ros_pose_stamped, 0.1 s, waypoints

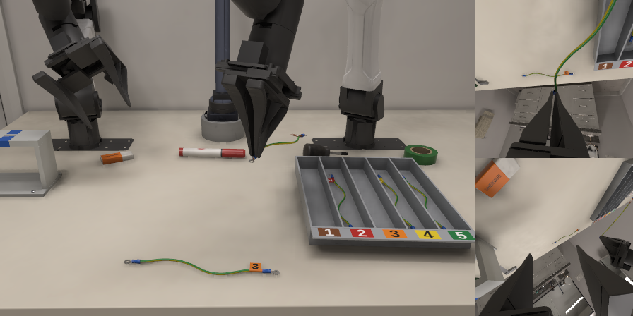R 213 -197 123, 59 46 -67, -18 88 45, 75. L 397 54 128, 45 -26 -85, 49 87 -1, 5. Camera 924 21 344, -92 1 -40, 1 100 0
right_pose: {position: {x: 0.2135, y: -0.1966, z: 0.1231}, orientation: {x: -0.009, y: 0.912, z: 0.247, w: 0.326}}
right_gripper: {position: 0.0750}
left_pose: {position: {x: 0.3971, y: 0.0542, z: 0.1276}, orientation: {x: 0.240, y: 0.932, z: -0.073, w: 0.263}}
left_gripper: {position: 0.0048}

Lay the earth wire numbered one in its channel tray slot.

right_pose: {position: {x: 0.2134, y: -0.1966, z: 0.1231}, orientation: {x: -0.009, y: 0.912, z: 0.247, w: 0.326}}
left_pose: {position: {x: 0.3886, y: 0.1195, z: 0.1250}, orientation: {x: 0.102, y: 0.958, z: -0.030, w: 0.265}}
left_gripper: {position: 0.0038}
